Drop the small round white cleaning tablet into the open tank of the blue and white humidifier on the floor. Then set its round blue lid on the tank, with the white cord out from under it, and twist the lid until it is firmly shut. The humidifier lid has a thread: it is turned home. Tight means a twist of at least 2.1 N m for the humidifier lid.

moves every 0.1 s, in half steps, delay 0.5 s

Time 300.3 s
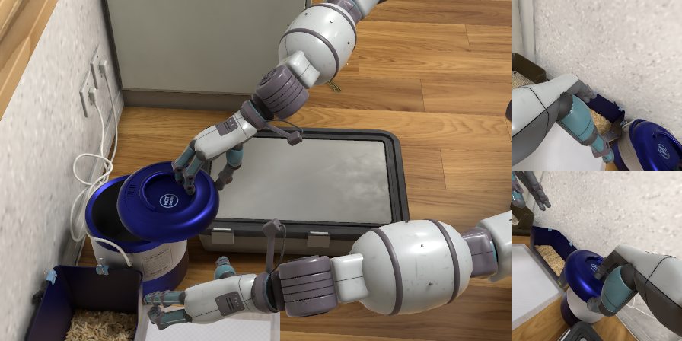C546 R471775505471595488411468466046t521524653i529589655m505592655e571719618 L470759432458561567583496556119t521514652i530370654m506370654e627726438

R470514512e495502490
R483506506e499502496
R495500502e501504498
Re503504499
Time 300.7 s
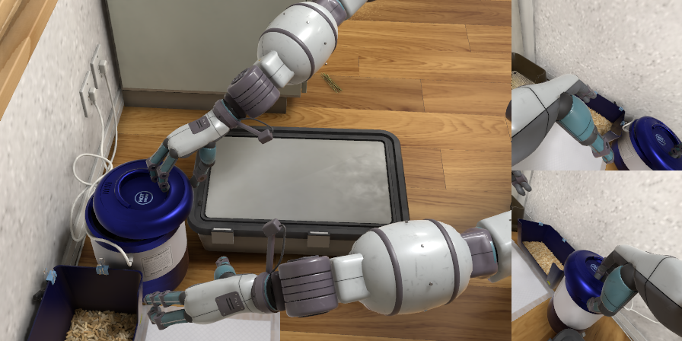C546 R457780511471595488411468466046t521524653i529589655m505592655e566717616 L470759432458561567583496556119t521514652i530370654m506370654e627726438

hold
hold
R498498499500500500500
R498500499501500498500
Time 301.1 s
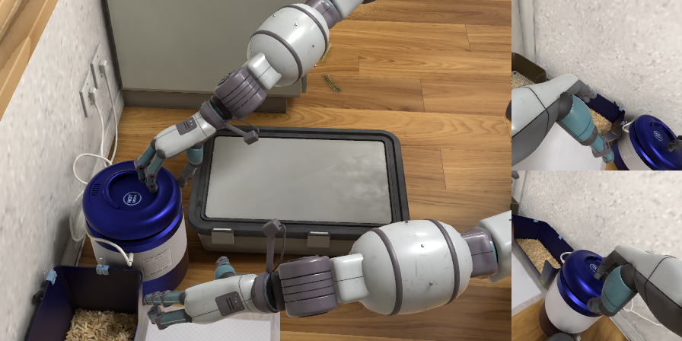C546 R452783514471595488411468466046t520524653i530589655m506592655e565717614 L470759432458561567583496556119t521514652i530370654m506370654e627726438

R498504499
R500508500
R500510500t505544485i499471491
R500510500
